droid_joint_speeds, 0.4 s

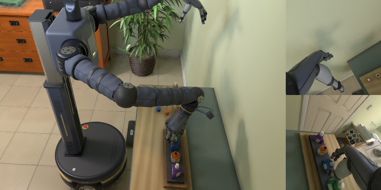R joints 89 42 -105 66 85 -110 162, 544 -412 111, 0 0 -100, -76 -65 0, 33, tips 15 23 124, 24 71 126, 6 71 126, -10 41 62, -22 40 57. L joints 99 15 -55 74 55 -106 46, 626 76 450, 0 0 -100, -100 0 0, 96, tips 15 12 123, 21 -106 124, 4 -106 125, -13 -107 122, -28 -104 102. Torso joints 691. Base. Camera 399 -1105 985, -1 75 -66, 100 3 2

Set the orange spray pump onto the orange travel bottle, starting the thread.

[0.44, -0.11, -0.40, 0.60, 0.02, 0.17, -0.31, 0.62, 0.003, -0.004, 0.000, 0.000, 0.002, -0.001, 0.000, 0.000, 0.000, 0.000, 0.000, 0.005, 0.000, 0.000, 0.003, 0.00, -0.01, 0.00, -0.01, 0.00, 0.01, -0.01, 0.00, 0.000, 0.000, 0.000, 0.000, 0.000, 0.000, 0.000, 0.000, 0.000, 0.000, 0.000, 0.000, 0.000, 0.000, 0.000, -0.001, 0.000, 0.000, 0.000]
